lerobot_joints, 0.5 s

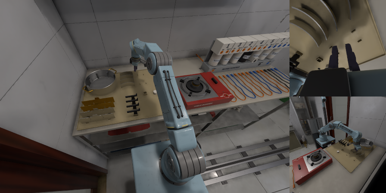R joints -1 57 13 51 -29 82 -75, 744 94 111, 4 10 -99, 88 -47 -1, 19. Torso joints 465. Base. Head -12 51. Camera 15 169 648, 62 -13 -77, -21 -98 0
{"j1.pos": -1.3, "j2.pos": 57.3, "j3.pos": 12.9, "j4.pos": 51.4, "j5.pos": -29.1, "j6.pos": 81.6, "j7.pos": -75.2, "grip.pos": 26, "t1.pos": 465.0, "forward.pos": 0.0, "left.pos": 0.0, "turn_left.pos": 0.0, "pan.pos": -11.9, "tilt.pos": 50.5}

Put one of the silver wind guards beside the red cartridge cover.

{"j1.pos": -5.1, "j2.pos": 64.1, "j3.pos": 13.6, "j4.pos": 43.4, "j5.pos": -30.4, "j6.pos": 82.0, "j7.pos": -78.2, "grip.pos": 26, "t1.pos": 465.1, "forward.pos": 0.0, "left.pos": -0.1, "turn_left.pos": 0.0, "pan.pos": -11.9, "tilt.pos": 50.5}
